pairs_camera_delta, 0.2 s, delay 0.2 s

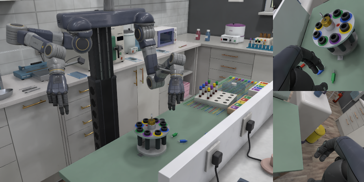R -291 70 994, 3 93 38, 23 36 -90, 45, tips 15 17 124, 24 77 125, 7 77 126, -10 40 66, -21 39 60. L 177 74 1216, 3 93 37, 18 -37 91, 26, tips 15 -27 124, 24 -68 125, 6 -69 125, -10 -40 65, -21 -39 59. Base. Camera 677, -2 -93 -38

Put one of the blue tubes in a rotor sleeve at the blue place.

R: position x=+0 y=+1 z=+0 grip=+1 thumb thumb_x=+0 thumb_y=+0 thumb_z=+0 middle middle_x=+0 middle_y=+0 middle_z=+0 ring ring_x=+0 ring_y=+0 ring_z=+0 little little_x=+0 little_y=+0 little_z=+0 | L: position x=+68 y=-27 z=+62 rotation rx=+0.0 ry=-6.5 rz=-2.6 grip=+3 thumb thumb_x=+0 thumb_y=+2 thumb_z=+0 index index_x=+0 index_y=+1 index_z=+0 middle middle_x=+0 middle_y=-1 middle_z=+1 ring ring_x=+0 ring_y=+0 ring_z=+0 little little_x=+0 little_y=+0 little_z=+0 | base forward=+0 left=+0 turn_left=+0.0
